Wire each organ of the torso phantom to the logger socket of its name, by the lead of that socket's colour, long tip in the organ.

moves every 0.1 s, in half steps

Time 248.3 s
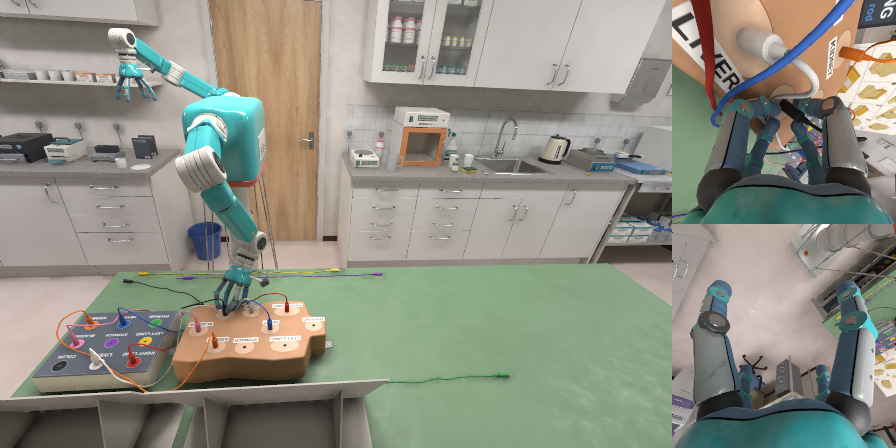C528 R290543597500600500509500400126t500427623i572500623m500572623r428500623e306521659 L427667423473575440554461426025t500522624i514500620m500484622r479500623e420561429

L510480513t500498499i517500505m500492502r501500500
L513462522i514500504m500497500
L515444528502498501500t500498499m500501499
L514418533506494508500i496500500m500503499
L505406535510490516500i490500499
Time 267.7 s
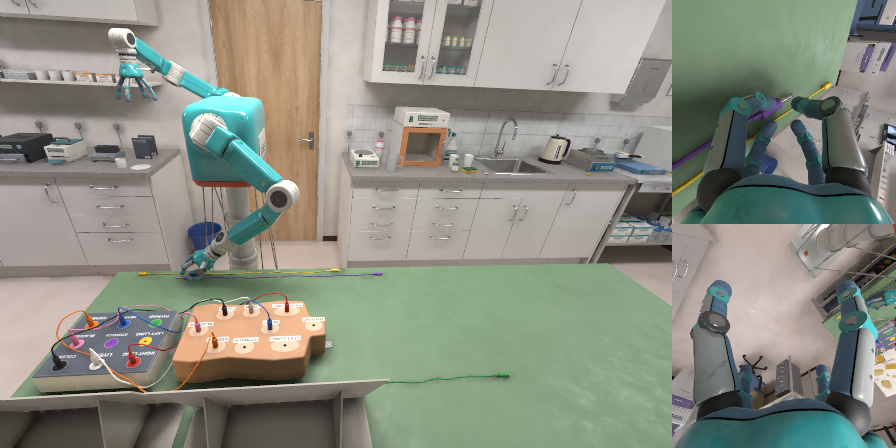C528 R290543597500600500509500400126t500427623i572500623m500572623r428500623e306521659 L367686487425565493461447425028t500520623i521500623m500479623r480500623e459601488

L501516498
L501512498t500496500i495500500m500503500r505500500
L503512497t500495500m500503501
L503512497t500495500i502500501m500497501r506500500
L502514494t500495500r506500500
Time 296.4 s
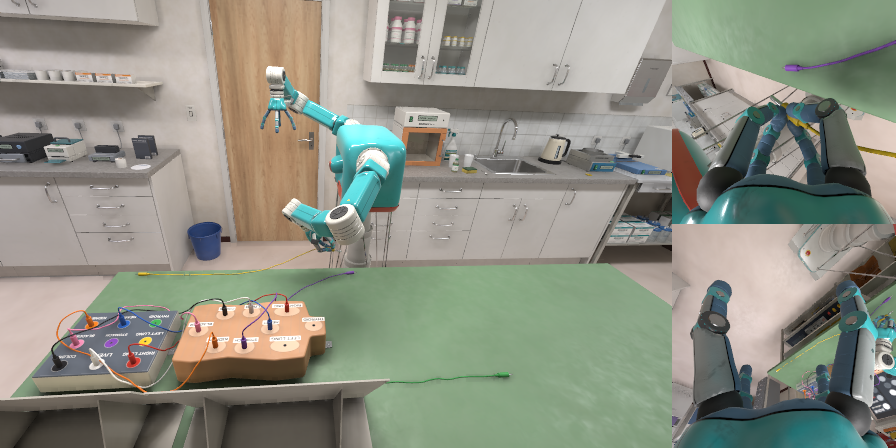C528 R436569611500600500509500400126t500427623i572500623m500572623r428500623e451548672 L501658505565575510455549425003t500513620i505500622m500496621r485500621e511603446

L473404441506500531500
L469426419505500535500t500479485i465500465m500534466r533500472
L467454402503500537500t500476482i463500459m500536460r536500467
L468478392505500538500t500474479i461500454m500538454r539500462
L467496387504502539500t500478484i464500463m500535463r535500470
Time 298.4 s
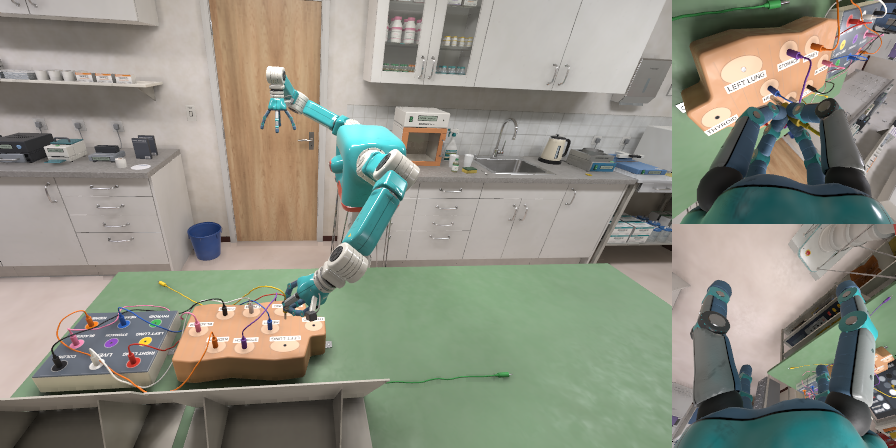C528 R436569611500600500509500400126t500427623i572500623m500572623r428500623e451548672 L477638393437577514440464429003t500513620i505500622m500497621r485500621e542561442

L499590494498500509500t500479485i465500465m500534466r533500472
L502570501t500482488i468500470m500531471r530500477
L502546501
L502528501
L502512501
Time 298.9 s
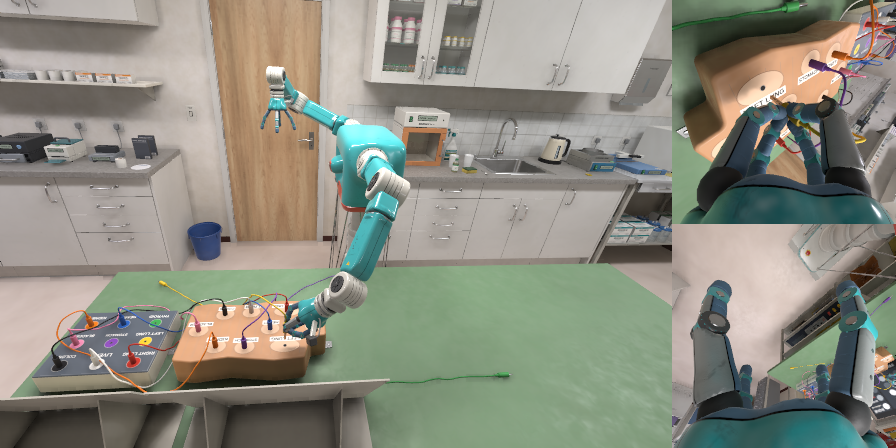C528 R436569611500600500509500400126t500427623i572500623m500572623r428500623e451548672 L477656393435574513441461429003t500513620i505500622m500497621r485500621e537572439

hold
hold
hold
hold
L495506496496500489500
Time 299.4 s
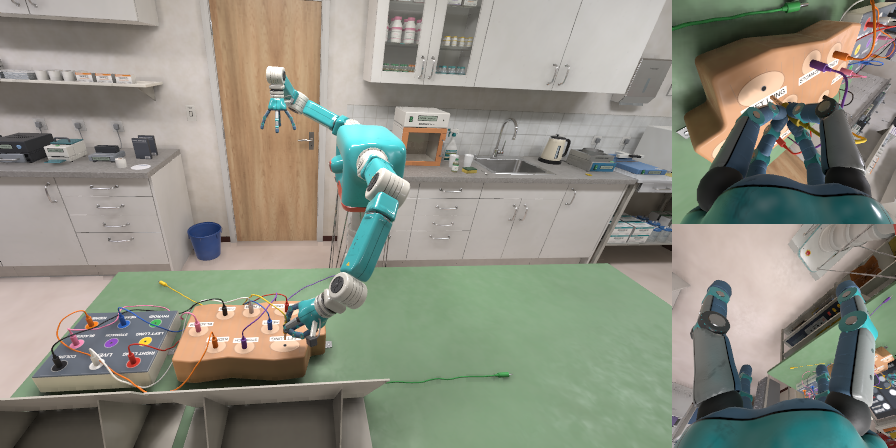C528 R436569611500600500509500400126t500427623i572500623m500572623r428500623e451548672 L477656393435575513441461429003t500513620i505500622m500497621r485500621e537572439

L494516492493500481500
L494516495496498486500
L498510499
L500508503
L502506504
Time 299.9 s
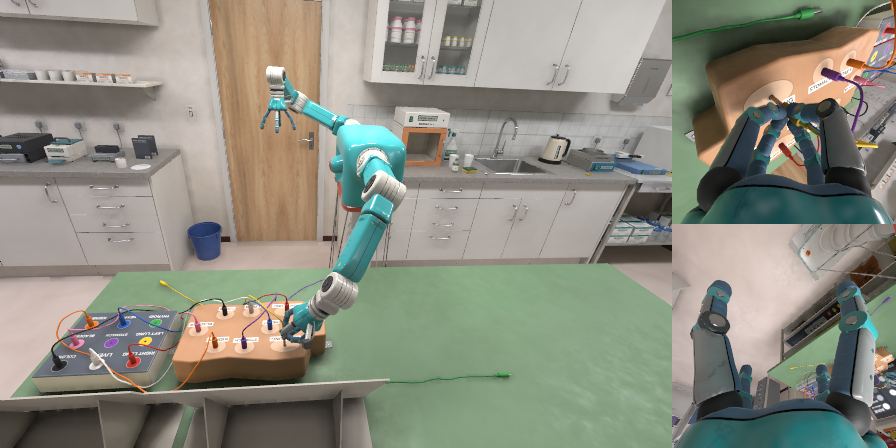C528 R436569611500600500509500400126t500427623i572500623m500572623r428500623e451548672 L476660392442581510438465430003t500513620i505500622m500497621r485500621e535574439

L499504504
L499504502
L502506501
L502506501
hold
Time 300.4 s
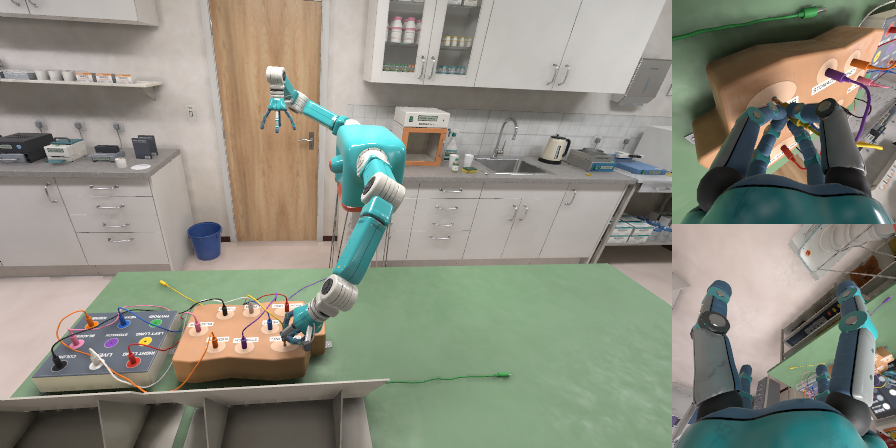C528 R436569611500600500509500400126t500427623i572500623m500572623r428500623e451548672 L476662392442581510438465430003t500513620i505500622m500497621r485500621e534575439

hold
hold
L500506500
L500514500
L503520500t500480487i467500468m500532469r532500475
L502524501t500478484i464500462m500535463r535500470
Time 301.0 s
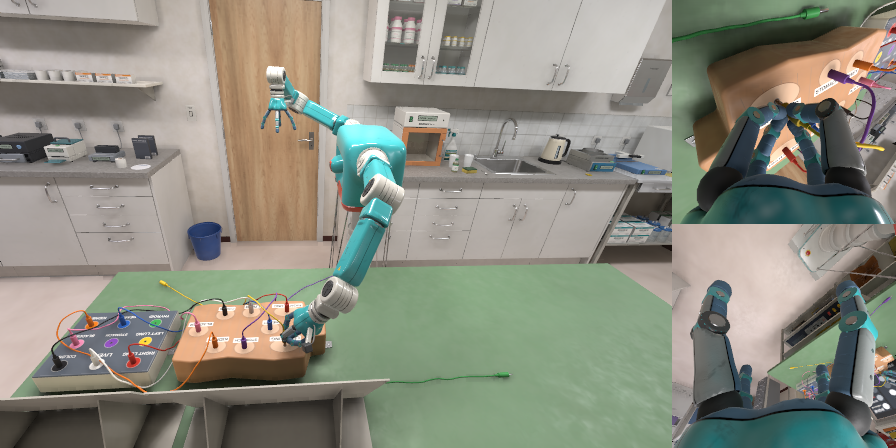C528 R436569611500600500509500400126t500427623i572500623m500572623r428500623e451548672 L476664392442581510439464430003t500513620i505500622m500497621r485500621e534577439

L500524500t500475480i462500456m500537457r537500464
L502528501t500474479i461500453m500538454r539500462
L503534500
L501532498
L503522500
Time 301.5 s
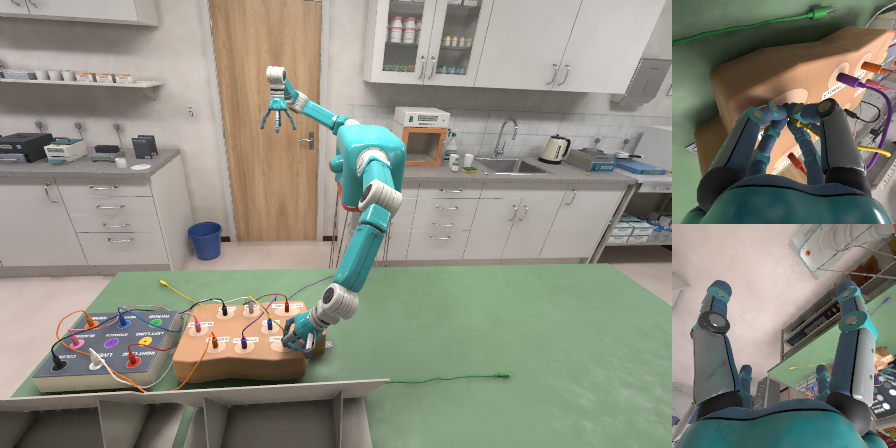C528 R436569611500600500509500400126t500427623i572500623m500572623r428500623e451548672 L476668392441580510439464430003t500513620i505500622m500497621r485500621e533581439

hold
hold
L502510501i462500454m500538455r538500462
L500500503t500481487i470500470m500529471r531500475
L500498503t500496498i494500492m500505493r512500493
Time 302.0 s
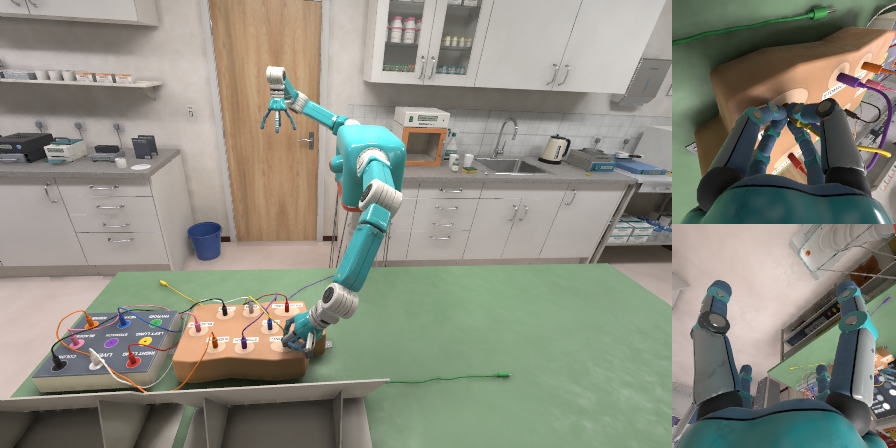C528 R436569611500600500509500400126t500427623i572500623m500572623r428500623e451548672 L476668392441580510439464430003t500513620i505500622m500497621r485500621e533580439

Lt500508503i515500501m500484502r494500502
L500498503t500510504i516500502m500481503r492500502
L499498502t500510504i514500503r491500502
Lt500508502i510500502r494500501
L501496498t500502500i510500502m500494501r498500500
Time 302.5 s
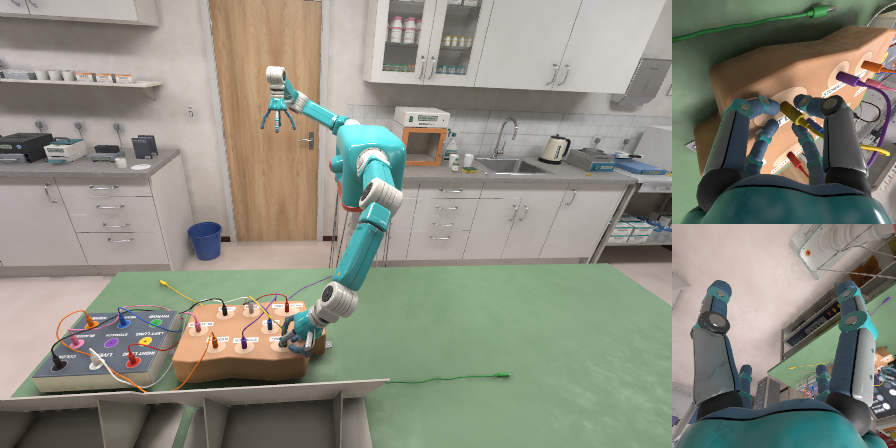C528 R436569611500600500509500400126t500427623i572500623m500572623r428500623e451548672 L476667393442581510439464430030t500524624i516500621m500481622r477500623e533579439

L507490498t500499499i510500503m500494501
L515478497t500497499i510500503m500495501r501500500
L522458495i508500503m500499501
L529436496i501500500m500501500
L536412494499500494500i497500499
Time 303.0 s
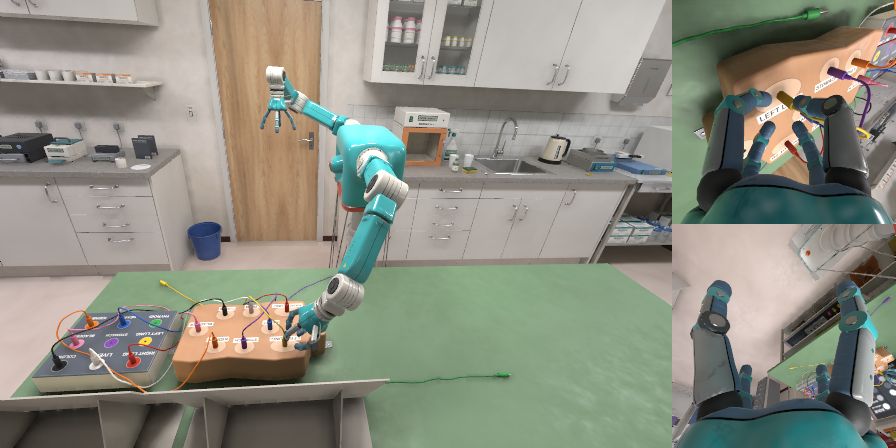C528 R436569611500600500509500400126t500427623i572500623m500572623r428500623e451548672 L480659392442581510439464430033t500523623i527500624m500476624r477500623e537572439

L545398493499498486500i496500499
L570410491498498480500
L596436489498496477500
L614470486499494473500
L618500484500494472500
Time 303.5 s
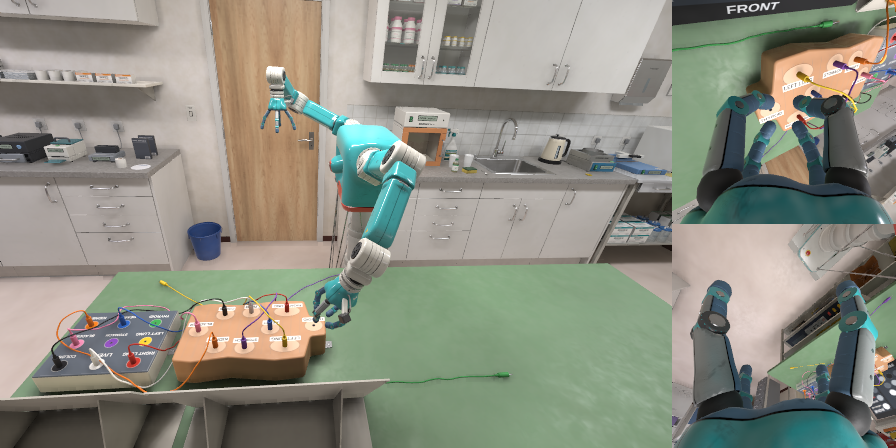C528 R436569611500600500509500400126t500427623i572500623m500572623r428500623e451548672 L498640389455589507436473428032t500522623i523500623m500477623r477500623e546555444

L615526484499494470500
L609546485497494469500
L602562487496494471500
L594574487496494471500
L588582488496494473500
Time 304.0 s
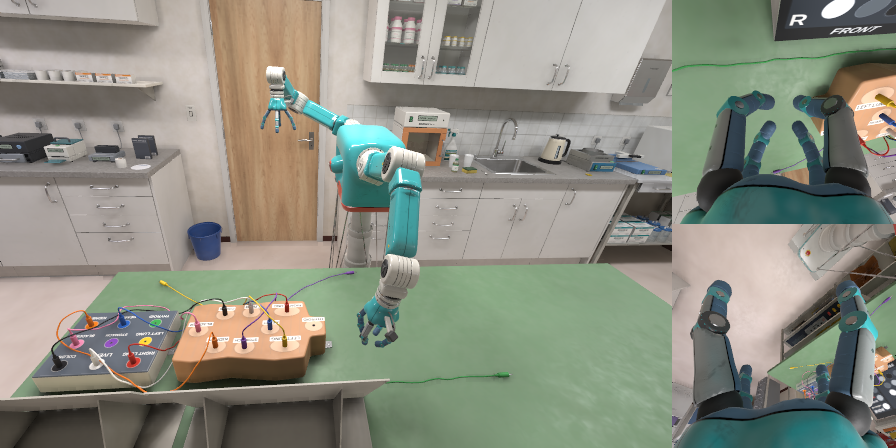C528 R436569611500600500509500400126t500427623i572500623m500572623r428500623e451548672 L532654385484599503435492424032t500522623i523500623m500477623r477500623e546559443

L580588489496494476500
L565584491495496481500
L548574493496498486500
L527556496499498492500e486554491
L511538499
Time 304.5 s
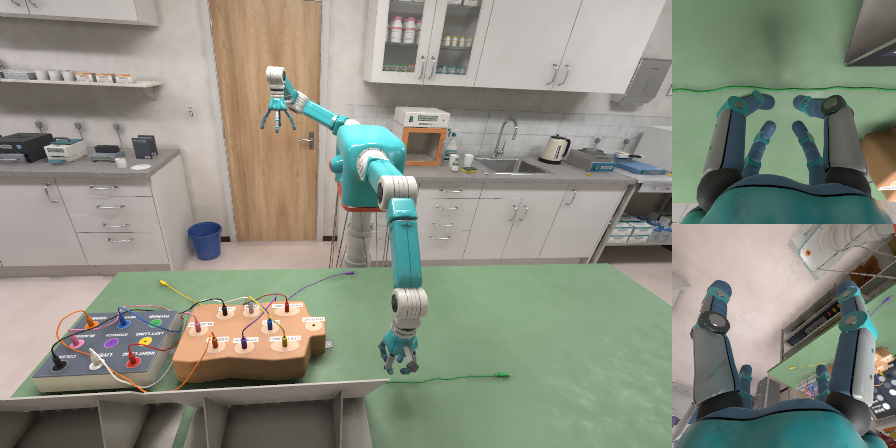C528 R436569611500600500509500400126t500427623i572500623m500572623r428500623e451548672 L548675383500600501437500422032t500522623i523500623m500477623r477500623e543575439

L500518500498500499500
hold
hold
hold
L500514500
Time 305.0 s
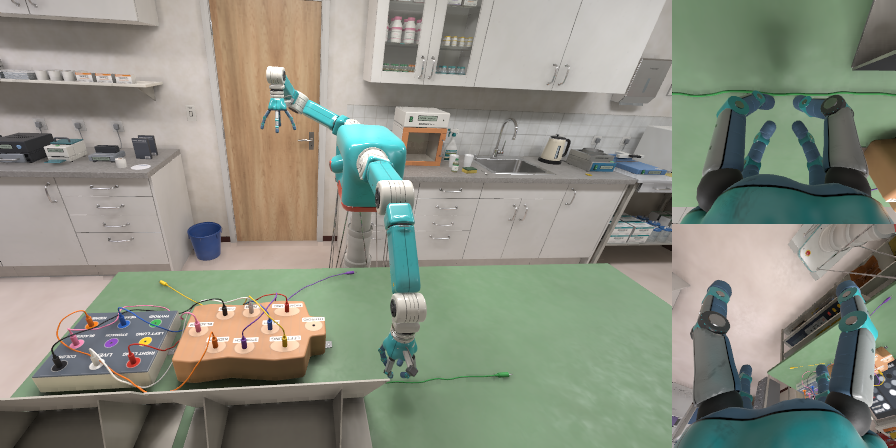C528 R436569611500600500509500400126t500427623i572500623m500572623r428500623e451548672 L548677383500600500437500422032t500522623i523500623m500477623r477500623e542577439

L500530500
L500538500
L501540498
L500532500
L502520501
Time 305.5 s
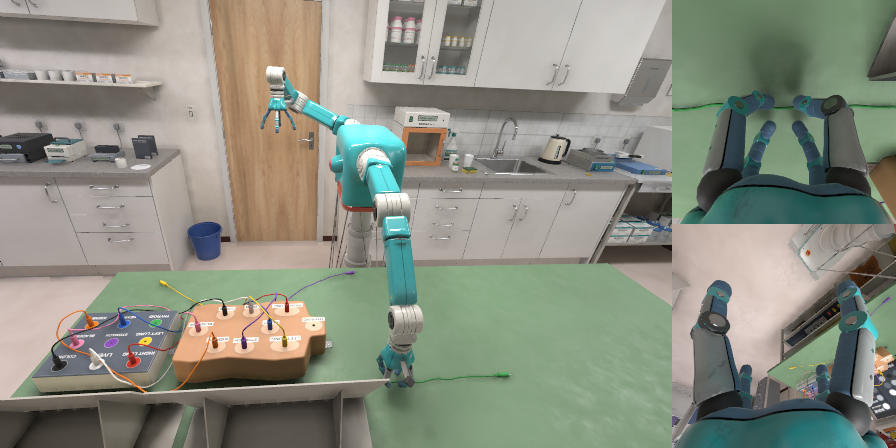C528 R436569611500600500509500400126t500427623i572500623m500572623r428500623e451548672 L548687383500600500437500422032t500522623i523500623m500477623r477500623e541587439

L500514500
L500510500
L502506501
hold
hold
Lt500496500i496500500m500504500r504500500
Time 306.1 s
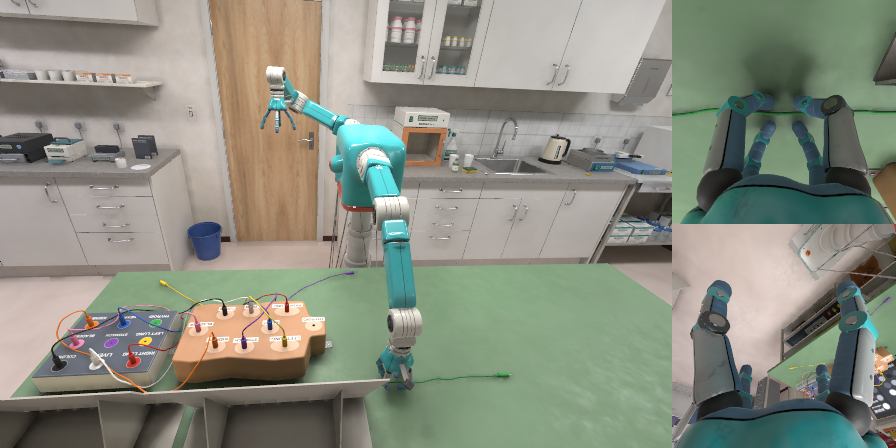C528 R436569611500600500509500400126t500427623i572500623m500572623r428500623e451548672 L548689383500600500437500422032t500522623i523500623m500477623r477500623e541590439

Li495500500m500505500r505500500
Lt500495500r505500500
Lt500495500i495500500m500505500r505500500
Lt500495500i495500500m500505500r505500500
Lt500495500m500505500r505500500
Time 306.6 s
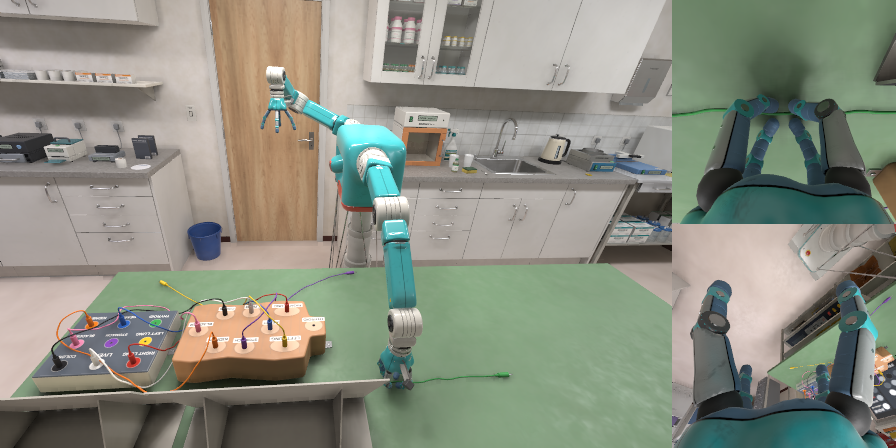C528 R436569611500600500509500400126t500427623i572500623m500572623r428500623e451548672 L548689383500600500437500422020t500516623i517500623m500483623r483500623e541590439

Lt500495500i495500500m500505500r505500500
Lt500496500i495500500m500505500r505500500
Lt500496500m500505500r505500500
Lt500496500i495500500m500505500r505500500
Lt500496500i495500500m500505500r505500500
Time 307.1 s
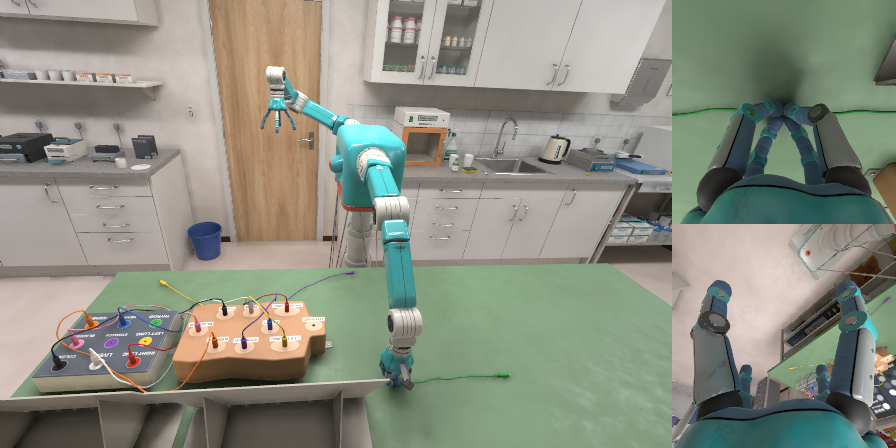C528 R436569611500600500509500400126t500427623i572500623m500572623r428500623e451548672 L548689383500600500437500422005t500509623i510500623m500491623r490500623e541590439

Lt500495500i495500500m500505500r505500500
Lt500495500i495500500m500505500r505500500
Lt500494499i494500500m500507501r507500501
Lt500493499i492500501m500508501r508500501
Lt500493499i491500500m500509500r509500500
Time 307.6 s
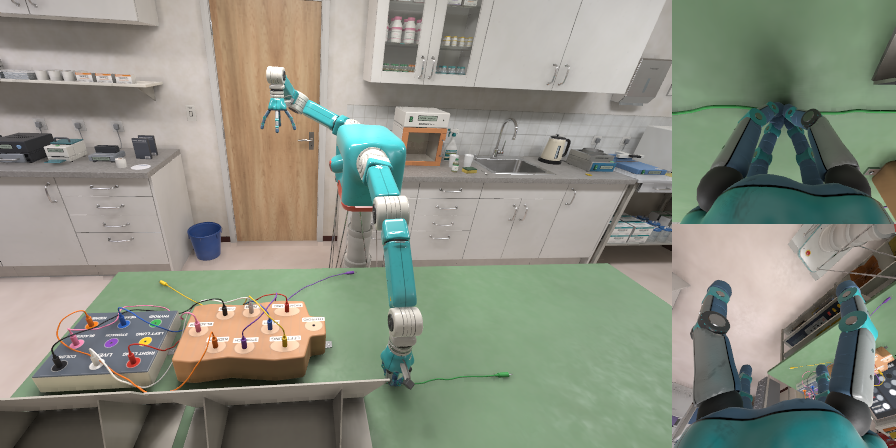C528 R436569611500600500509500400126t500427623i572500623m500572623r428500623e451548672 L548688382500600499437500422000t500506625i508500626m500494627r494500627e542589439

Lt500488493i482500491m500517492r517500492
Lt500473480i460500471m500539471r541500471
L500512503t500463465i447500445m500552445r553500444
Lt500461462i446500437m500553436r555500435
Lt500463463r554500435
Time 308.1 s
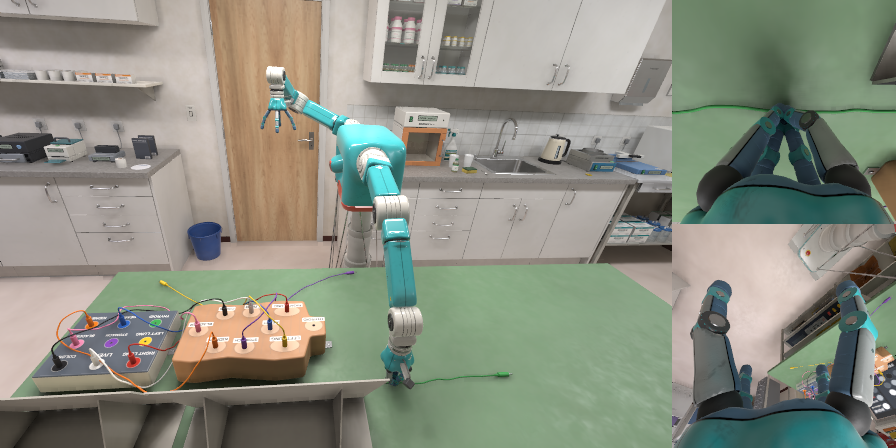C528 R436569611500600500509500400126t500427623i572500623m500572623r428500623e451548672 L548688382500600499437500422000t500504624i505500627m500496627r495500627e541589439

hold
hold
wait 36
L515504513
L533496523
L550496531
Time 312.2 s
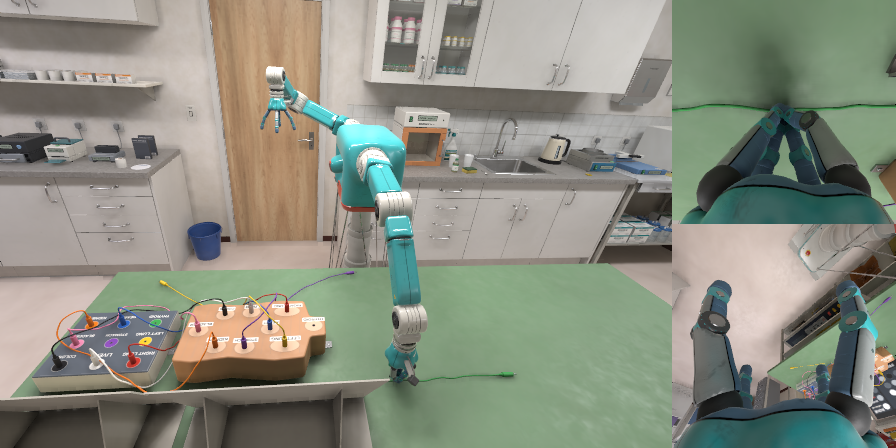C528 R436569611500600500509500400126t500427623i572500623m500572623r428500623e451548672 L552688385500600500437500422000t500503624i505500627m500496627r495500627e543586439

L557496537
L565498541t500464464
L566498542
L567498545
L567498548
